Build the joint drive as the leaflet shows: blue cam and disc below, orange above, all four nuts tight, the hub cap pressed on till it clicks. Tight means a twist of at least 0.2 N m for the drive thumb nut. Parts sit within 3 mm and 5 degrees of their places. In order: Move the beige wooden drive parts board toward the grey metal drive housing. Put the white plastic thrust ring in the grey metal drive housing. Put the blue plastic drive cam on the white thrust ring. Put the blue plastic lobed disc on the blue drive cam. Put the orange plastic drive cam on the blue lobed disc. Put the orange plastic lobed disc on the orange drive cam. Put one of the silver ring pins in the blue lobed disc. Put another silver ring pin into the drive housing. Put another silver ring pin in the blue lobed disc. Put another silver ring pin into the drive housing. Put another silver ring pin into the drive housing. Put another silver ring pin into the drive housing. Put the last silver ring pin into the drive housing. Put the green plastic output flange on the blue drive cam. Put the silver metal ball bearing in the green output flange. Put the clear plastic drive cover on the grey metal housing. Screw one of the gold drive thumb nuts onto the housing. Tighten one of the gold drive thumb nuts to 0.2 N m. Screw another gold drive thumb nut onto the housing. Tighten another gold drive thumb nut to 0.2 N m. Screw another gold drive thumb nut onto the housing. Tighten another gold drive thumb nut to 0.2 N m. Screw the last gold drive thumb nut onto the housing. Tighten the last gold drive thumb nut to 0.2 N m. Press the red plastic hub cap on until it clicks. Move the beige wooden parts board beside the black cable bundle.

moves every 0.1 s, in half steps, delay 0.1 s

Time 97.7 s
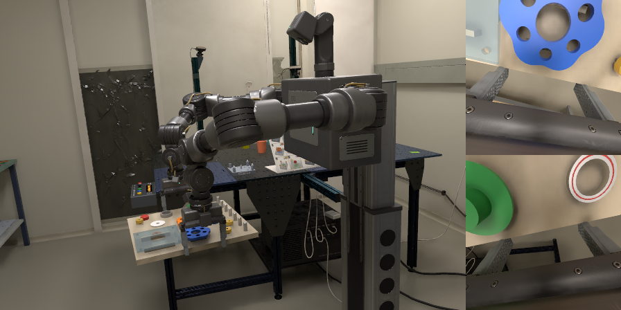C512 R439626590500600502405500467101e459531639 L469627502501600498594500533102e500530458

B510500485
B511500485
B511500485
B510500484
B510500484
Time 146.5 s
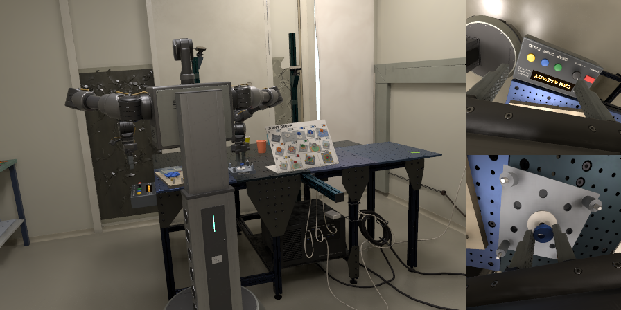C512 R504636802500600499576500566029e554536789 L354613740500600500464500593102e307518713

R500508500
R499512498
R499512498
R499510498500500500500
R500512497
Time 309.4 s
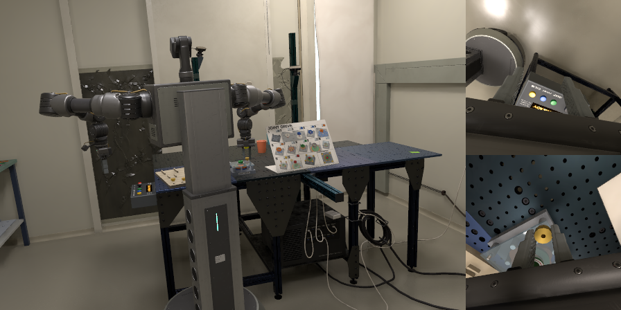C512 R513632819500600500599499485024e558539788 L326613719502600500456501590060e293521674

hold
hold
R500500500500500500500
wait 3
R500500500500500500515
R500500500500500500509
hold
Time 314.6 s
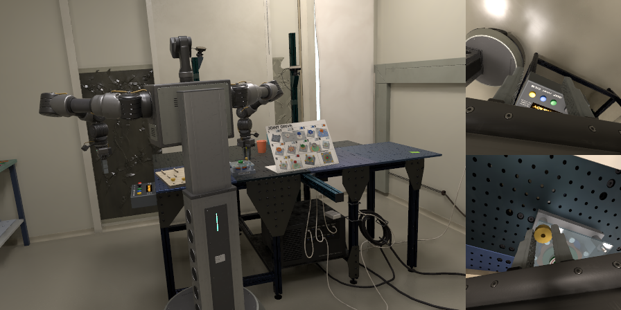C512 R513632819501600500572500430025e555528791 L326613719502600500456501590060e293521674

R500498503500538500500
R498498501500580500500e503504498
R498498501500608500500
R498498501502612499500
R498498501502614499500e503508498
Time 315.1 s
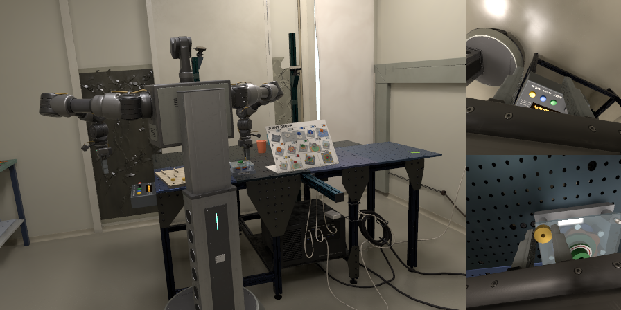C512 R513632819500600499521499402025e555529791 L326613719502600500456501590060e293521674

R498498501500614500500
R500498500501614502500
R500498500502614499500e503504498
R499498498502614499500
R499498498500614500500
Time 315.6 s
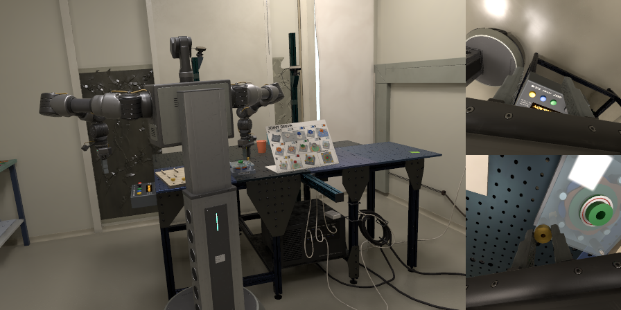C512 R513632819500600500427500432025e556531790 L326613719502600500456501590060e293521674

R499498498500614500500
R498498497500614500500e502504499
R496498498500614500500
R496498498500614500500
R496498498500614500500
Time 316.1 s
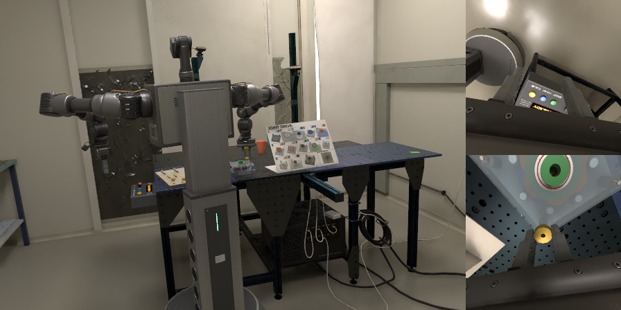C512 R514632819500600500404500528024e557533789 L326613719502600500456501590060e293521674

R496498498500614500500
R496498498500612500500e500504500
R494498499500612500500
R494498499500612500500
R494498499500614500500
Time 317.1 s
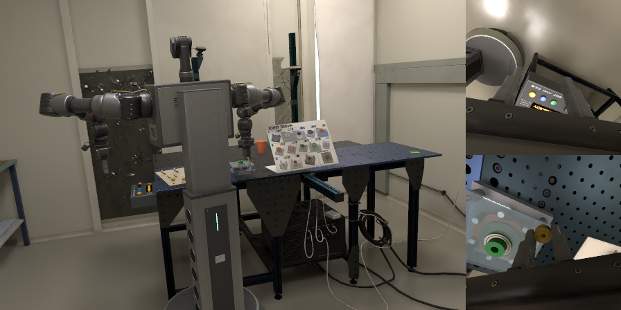C512 R514632819501600500570500571024e558537788 L326613719502600500456501590060e293521674

R494498502501614502500
R495498503502614499500
R495498503502612499500e498500501
R497498502503576500500
R497498502501532502500
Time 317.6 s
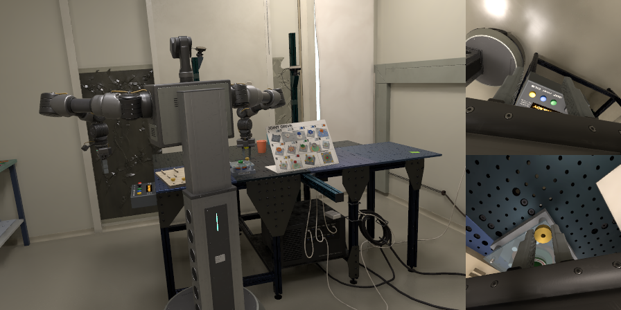C512 R513632819501600499598499480024e558539788 L326613719502600500456501590060e293521674

hold
hold
R500500500500500500500
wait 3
R500500500500500500515
R500500500500500500509
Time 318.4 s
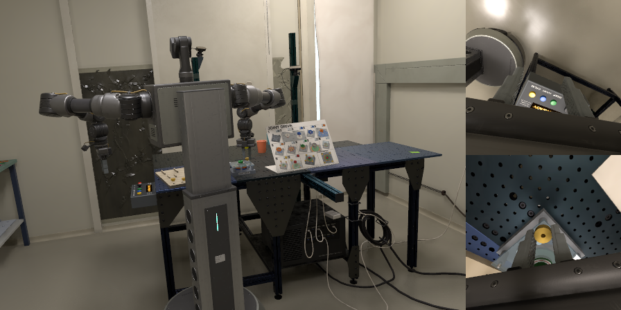C512 R513632819500600499596499472024e558539788 L326613719502600500456501590060e293521674

hold
hold
hold
hold
R500500500500498500500
R498500501500470500500
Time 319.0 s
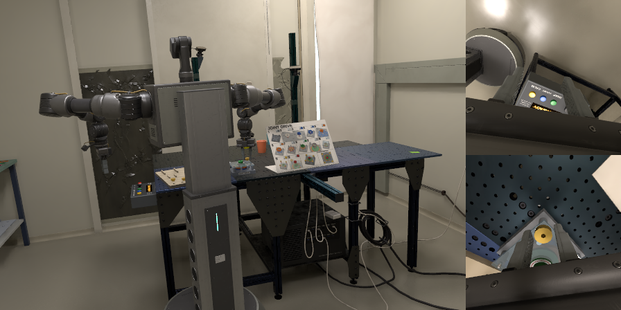C512 R513632819500600499596499472033e558539788 L326613719502600500456501590060e293521674

R497498502501426502500
R498498501501396502500
R500498500500388500500
R500498500500386500500e495488506
R500500500500386500500
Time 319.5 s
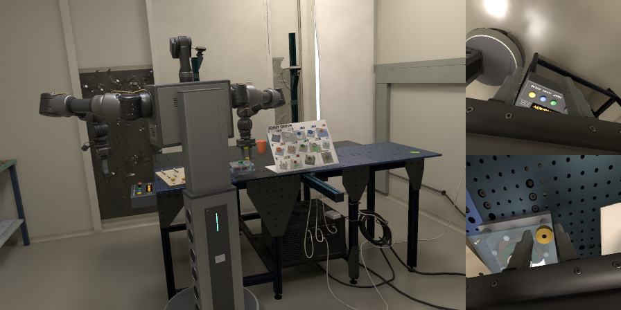C512 R513632819500600500593500536033e558538788 L326613719502600500456501590060e293521674

R500500500500388500500
R500498500500388500500
R500498500500386500500
R500500500500384500500e497490502
R500500500500386500500
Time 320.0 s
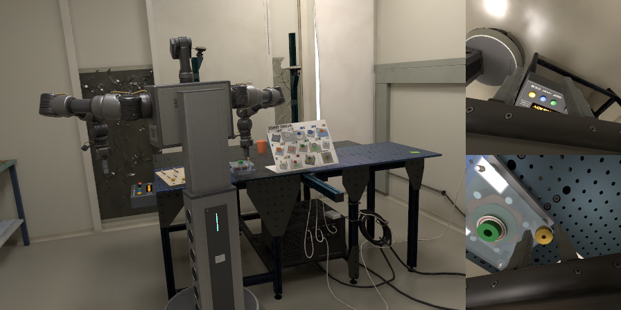C512 R513631819500600500516500599033e558536789 L326613719502600500456501590060e293522674

R500500500500386500500
R500502500500386500500
R500500500500388500500e500492500
R500498500500388500500
R500498500500386500500
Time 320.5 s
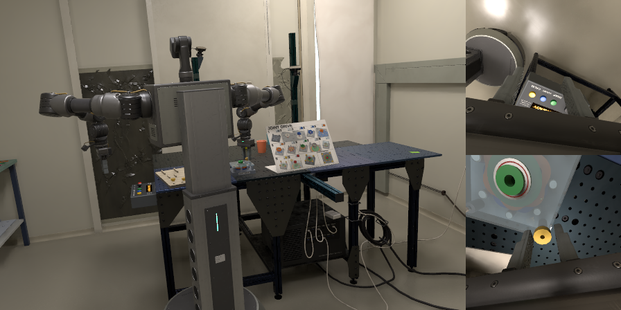C512 R513632819500600500424500564033e557534789 L326613719502600500456501590060e293521674

R500500500500386500500e496488505
R500500500498384501500
R500498500498386501500
R502498499500388500500
R502500499500386500500
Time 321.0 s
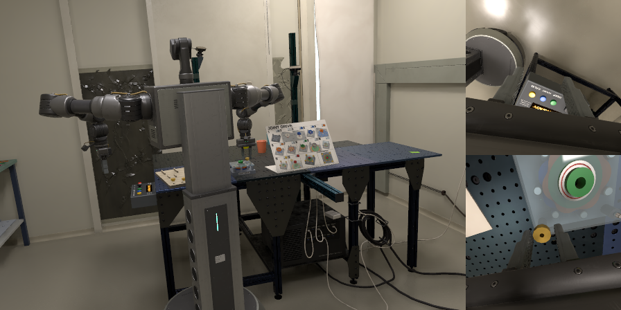C512 R513631819500600500406500467033e556532790 L326613719502600500456501590060e293522673

R500500500500386500500e493490505
R498500501498386501500
R499500498498386501500
R502500499500386500500
R500498500501386502500e498486504
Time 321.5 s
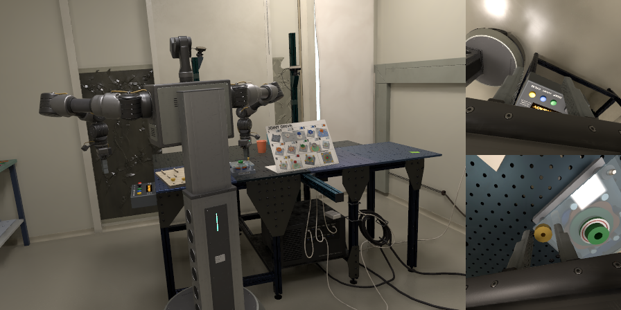C512 R513632819501600499480500402033e555530791 L326614719502600499456501590060e293521674

R500500500500388500500
R500500500500386500500
R500500500500416500500
R500500500498460501500
hold
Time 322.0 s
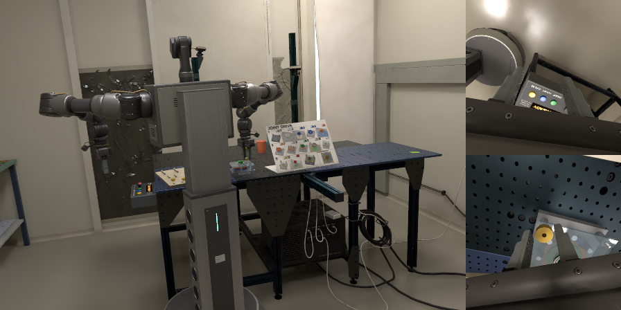C512 R513632819500600500569500428033e555528791 L326614719502600500456501590060e293521674

hold
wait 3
R502500499
hold
hold
R500498500500500500480
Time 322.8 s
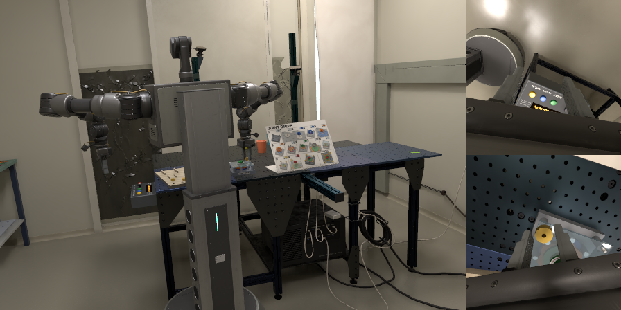C512 R513632819500600500572500431033e555528791 L326613719502600500456501590060e293521674

hold
R500500500
hold
hold
R500500500500528500500
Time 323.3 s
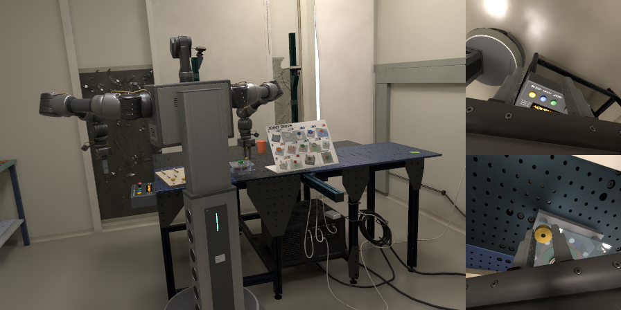C512 R513632819500600500572500431025e555527791 L326613719502600500456501590060e293521674

R500500500502574499500
R500500500502604499500e503506500
R500500500500612500500
R500500500500612500500
R500500500500614500500
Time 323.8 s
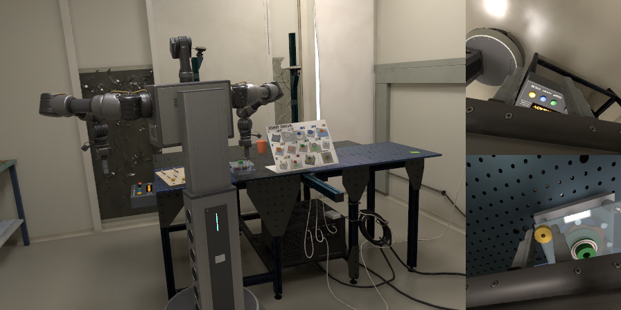C512 R513632819500600500505500400025e555529791 L326613719502600500456501590060e293521674

R500500500500614500500
R500500500500614500500e503504498
R500500500500614500500
R499500498502612499500
R499500498502614499500
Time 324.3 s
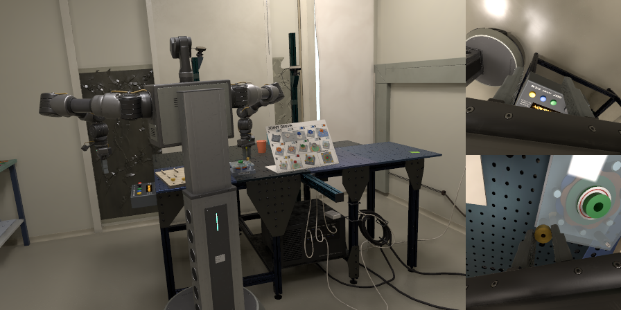C512 R513632819500600500417500444025e557531790 L326613719502600500456501590060e293521674

R499500498500614500500
R499500498500614500500e498504501
R497500500500614500500
R497500500500614500500
R497500500500612500500
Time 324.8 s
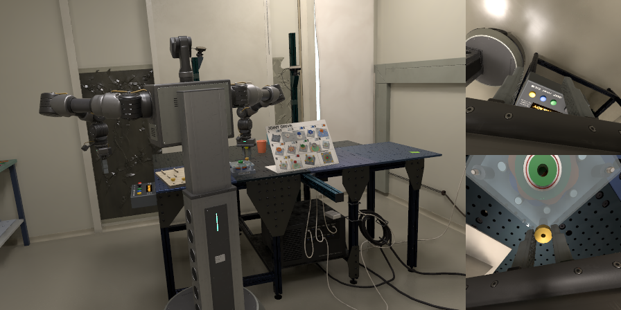C512 R513632819500600500410500543025e557533789 L326613719502600500456501590060e293521674

R497500500500614500500
R497500500500614500500e500504500
R497500500500612500500
R497500500500612500500
R497500500500614500500
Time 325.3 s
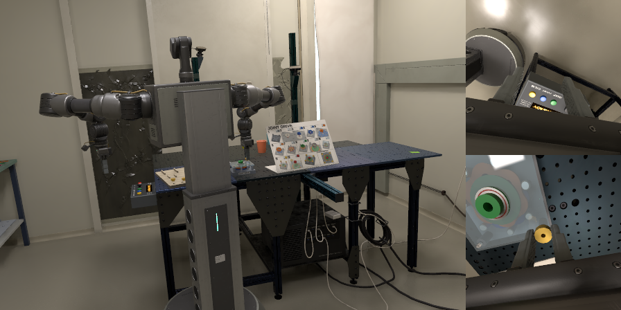C512 R514632819501600500491500600025e558535789 L326613719502600500456501590060e293521674

R497500500500614500500
R497500500500614500500e500500500
R497500500501614502500
R497500500501614502500
R497500500500614500500
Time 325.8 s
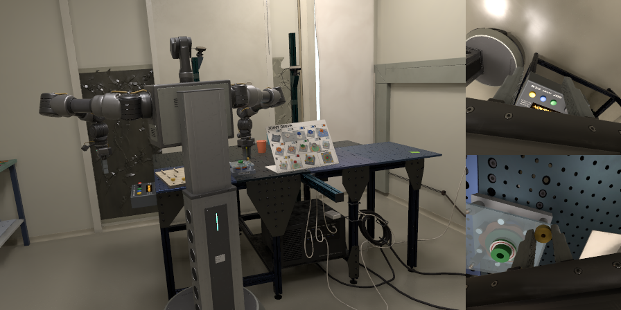C512 R513632819500600500581500558025e558537788 L326613719502600500456501590060e293521674

R498500501500614500500
R498500501500614500500
R498500501500584500500e498498501
R498500501500542500500
hold
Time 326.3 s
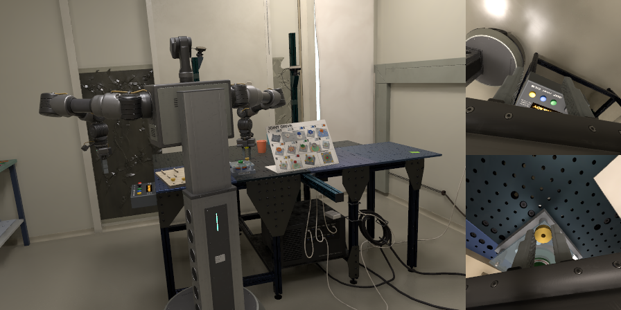C512 R513632819500600499597500474025e559539788 L326613719502600500456501590060e293521674

hold
R498500501502498499514
R498500501502500499509
R500500500500500500500
hold
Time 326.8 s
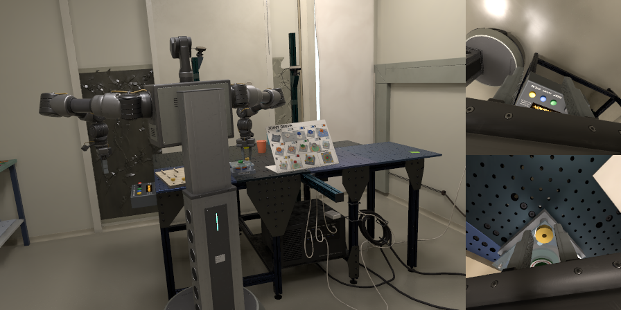C512 R513632819500600500596500472034e558538788 L326614719502600500456501590060e293521674

hold
R500500500500470500500
R500500500500426500500
R499500498500396500500
R499500498500388500500
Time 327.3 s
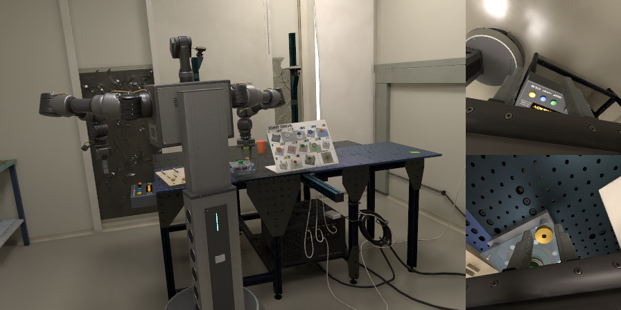C512 R513632819500600500600500506033e558538788 L326613719502600500456501590060e293521674

R500498500500386500500
R500498500500386500500
R500500500500388500500e496486505
R500500500500386500500
R500498500500386500500
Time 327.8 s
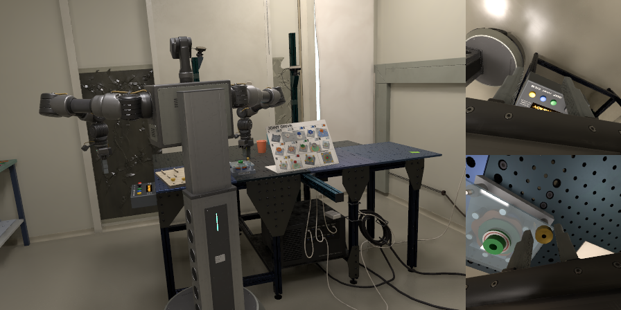C512 R513632819500600500546500589033e558537788 L326614719502600500456501590060e293521674

R502500499500386500500
R502500499500386500500
R501500502500386500500
R500500500500388500500e497490502
R500500500500386500500
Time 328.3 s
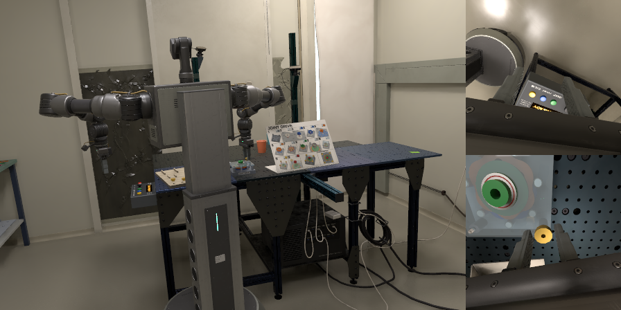C512 R513632819500600500447500585033e558535789 L326613719502600500456501590060e293522674

R500500500500386500500
R500500500500386500500
R500498500500386500500e497490502
R500500500500386500500
R498500501500386500500
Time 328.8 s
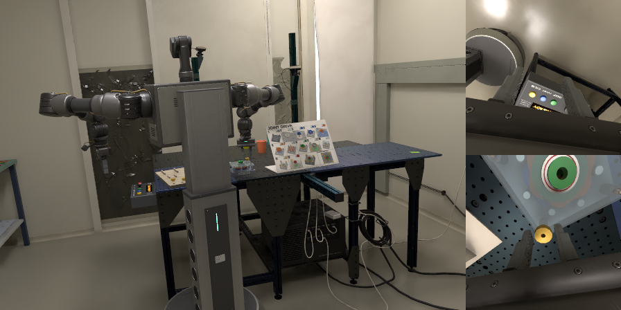C512 R513632819500600500400500498033e557533789 L326613719502600500456501590060e293521674

R499500498500386500500e495490506
R499498498500386500500
R502498499500386500500
R502498499498386501500
R502502499498386501500
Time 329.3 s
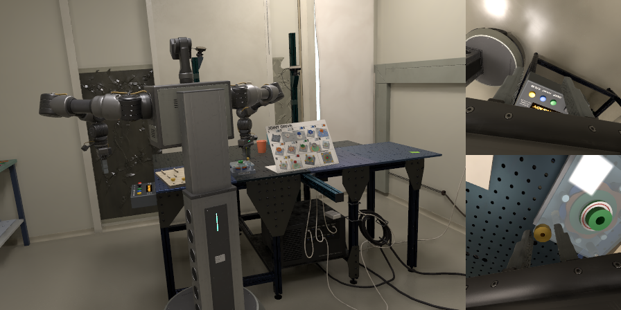C512 R513631819500600500451500413033e556531790 L326613719502600500456501590060e293522673

R500500500500386500500e493488505
R498500501500388500500
R498498501500386500500
R500500500500388500500
R500500500500414500500
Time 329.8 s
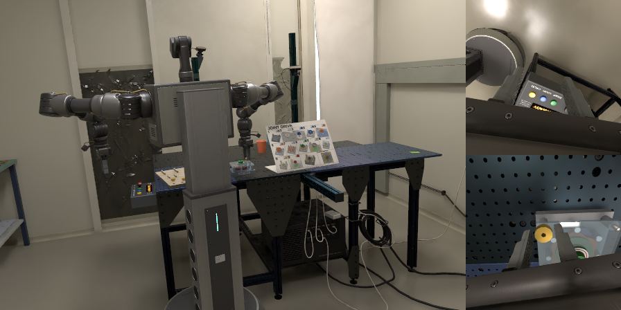C512 R513632819500600500550500413033e555529791 L326614719502600500456501590060e293521674

R502500499500460500500
R500500500500490500500
hold
hold
R500498500500500500480
hold
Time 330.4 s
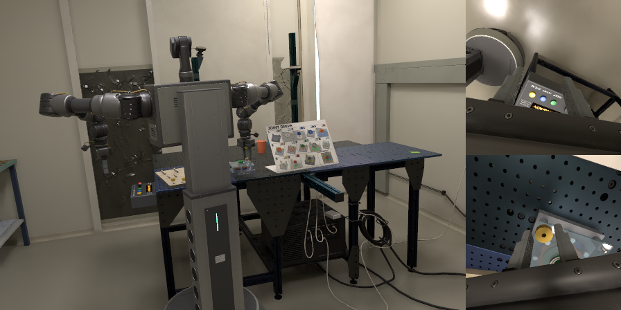C512 R513632819500600500572500431033e555528791 L326613719502600500456501590060e293521674

hold
hold
R500500500500512500500e498494501
R500500500500552500500
R500500500500590500500
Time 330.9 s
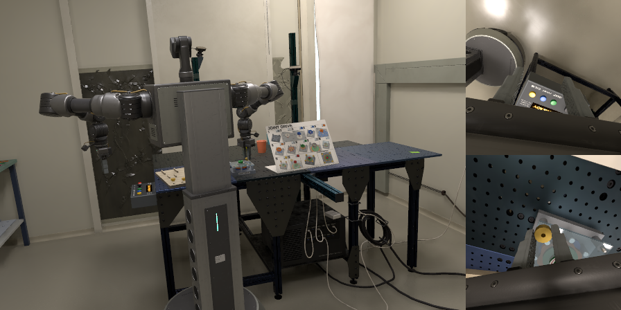C512 R513632819500600500570500429025e555528791 L326613719502600500456501590060e293521674

R500500500500610500500
R500500500500614500500
R500500500500614500500e505506497
R500500500500612500500
R500500500500614500500
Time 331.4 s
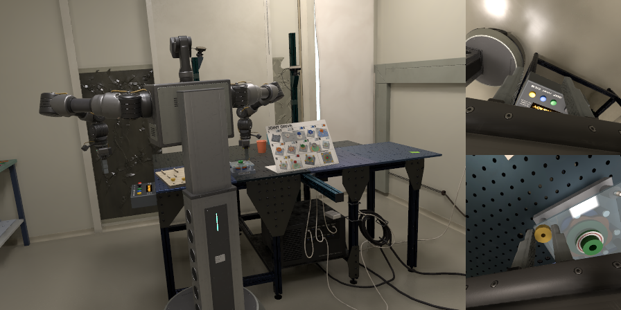C512 R513632819500600500485500401025e556530790 L326613719502600500456501590060e293521674

R500500500500616500500
R500500500500614500500e503506498
R499500498502614499500
R499500498502612499500
R499500498500612500500
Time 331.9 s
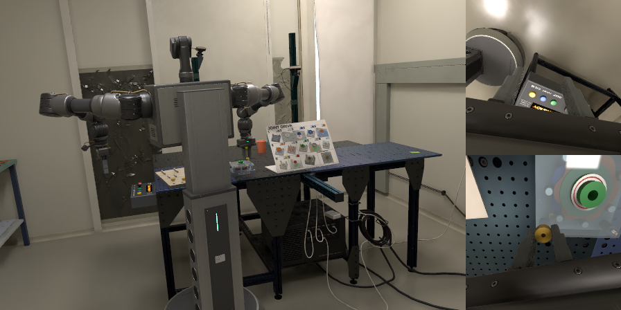C512 R513632819500600500407500463025e557532790 L326613719502600500456501590060e293521674

R499500498500614500500e498504501
R499500498500614500500
R497500500500614500500
R497500500500614500500
R497500500500614500500
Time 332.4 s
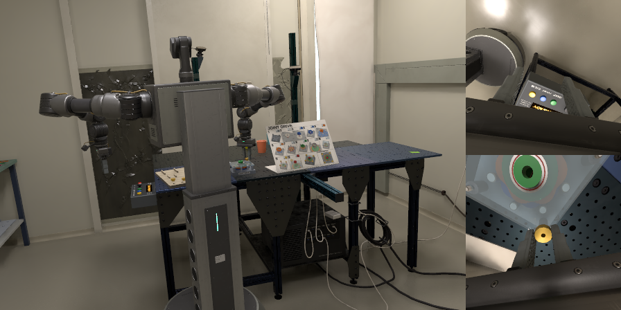C512 R513632819500600500421500561025e557534789 L326613719502600500456501590060e293521674

R497500500500614500500e500506500
R497500500500612500500
R497500500500614500500
R497500500500614500500
R497500500501614502500e500500500
